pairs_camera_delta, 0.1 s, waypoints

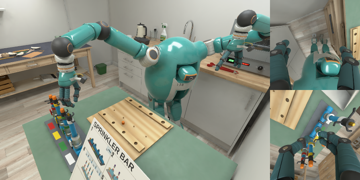R -275 51 639, -4 88 47, -21 46 -86, 23, tips 0 -21 145, 12 19 146, -12 19 147. L 506 -129 787, -2 84 54, -93 18 -31, 126, tips 0 75 145, 12 -74 147, -12 -74 147. Base. Camera 635, 2 -84 -53

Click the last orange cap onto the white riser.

R: position x=+25 y=+9 z=+19 rotation rx=+0.1 ry=-7.6 rz=-4.8 thumb thumb_x=+0 thumb_y=+0 thumb_z=+0 index index_x=+0 index_y=+0 index_z=+0 middle middle_x=+0 middle_y=-1 middle_z=+0 | L: position x=+0 y=+0 z=+0 rotation rx=-0.1 ry=+0.1 rz=-0.1 | base forward=-1 left=+0 turn_left=+0.0
